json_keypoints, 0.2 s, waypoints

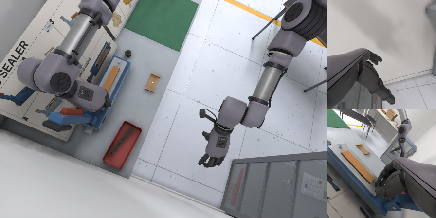R 469 -432 92, 0 0 -100, 1 100 0, 18, tips 15 30 124, 22 64 125, 5 62 125, -12 42 56, -28 39 51. L 567 -19 -4, 0 0 -100, -100 0 0, 96, tips 15 12 123, 26 -105 124, 5 -106 125, -16 -106 122, -40 -102 103. Base. Camera 674 -308 774, -29 14 -95, -10 98 18
{"right": {"points": [469.6, -432.6, 211.9, 469.3, -451.2, 91.9, 469.5, -413.6, 92.0], "thumb": [15.0, 30.1, 123.9], "index": [22.0, 63.8, 125.2], "middle": [5.0, 61.7, 124.8], "ring": [-11.7, 42.1, 56.3], "little": [-27.6, 39.3, 51.2]}, "left": {"points": [567.4, -19.0, 116.4, 509.4, -19.0, -3.6, 625.4, -19.1, -3.6], "thumb": [15.0, 12.0, 123.1], "index": [25.9, -105.4, 124.4], "middle": [5.0, -106.2, 125.3], "ring": [-16.1, -106.3, 121.7], "little": [-39.7, -102.0, 103.2]}, "base": [0.0, 0.0, 0.000]}

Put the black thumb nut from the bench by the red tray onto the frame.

{"right": {"points": [469.6, -432.6, 208.9, 469.4, -444.0, 88.9, 469.5, -420.8, 89.0], "thumb": [17.1, 49.4, 117.8], "index": [21.0, 53.3, 122.2], "middle": [5.0, 52.5, 121.2], "ring": [-11.5, 41.7, 56.5], "little": [-27.3, 39.4, 51.1]}, "left": {"points": [567.8, -18.9, 116.7, 509.8, -18.9, -3.3, 625.8, -19.0, -3.3]}, "base": [0.2, -0.1, 0.000]}
